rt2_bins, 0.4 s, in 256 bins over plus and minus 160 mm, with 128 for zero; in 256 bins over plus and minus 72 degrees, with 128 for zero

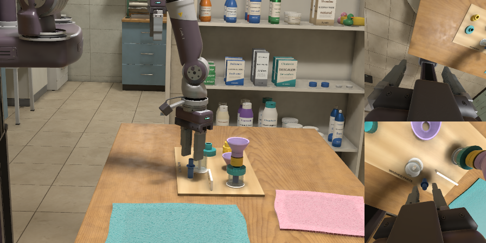R 441 -301 78, 0 0 -100, 56 -83 0, 36. L 388 142 337, 0 0 -100, 0 -100 0, 94. Base. Camera 190 -1588 538, 16 95 -27, 99 -16 3

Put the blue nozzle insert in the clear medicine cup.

0 128 129 116 127 128 128 211 128 128 128 128 128 128 0 128 128 128
